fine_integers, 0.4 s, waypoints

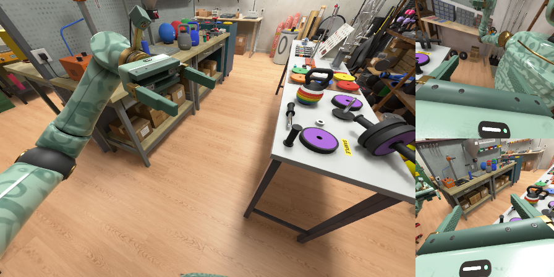R 348 -367 460, 88 44 -15, 46 -89 8, 110. L 401 49 358, -46 -88 -14, -89 46 5, 110. Base. Head 4 45. Camera 159 5 486, 71 5 -71, 7 -100 0
34752,-36727,45974,-21327,-5940,-18639,11000,40087,4899,35789,9554,-14941,7645,11000,0,0,0,682,7836

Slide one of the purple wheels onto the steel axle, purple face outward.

34783,-36649,46008,-21328,-5943,-18643,11000,40110,4970,35800,9549,-14941,7650,11000,1966,2156,-402,672,7833
